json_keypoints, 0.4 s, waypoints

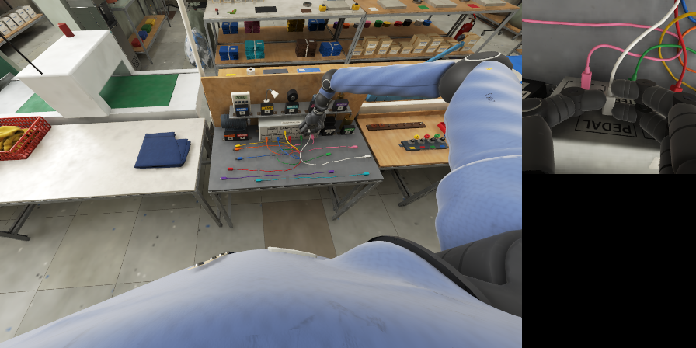R 887 -359 85, 12 2 -99, -11 99 0, 5, tips 0 -15 158, 15 11 159, -15 14 160. Base. Camera 124 -12 879, 52 -3 -85, -6 -100 0
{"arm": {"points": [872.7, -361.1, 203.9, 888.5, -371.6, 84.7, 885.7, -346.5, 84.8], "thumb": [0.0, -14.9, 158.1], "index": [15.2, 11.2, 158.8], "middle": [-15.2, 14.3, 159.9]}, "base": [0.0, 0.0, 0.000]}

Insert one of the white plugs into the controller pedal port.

{"arm": {"points": [873.3, -361.1, 202.7, 889.1, -372.0, 83.5, 886.2, -345.9, 83.6], "thumb": [0.0, -18.6, 157.1], "index": [15.2, 17.1, 158.9], "middle": [-15.2, 17.2, 158.9]}, "base": [0.1, 0.0, 0.000]}
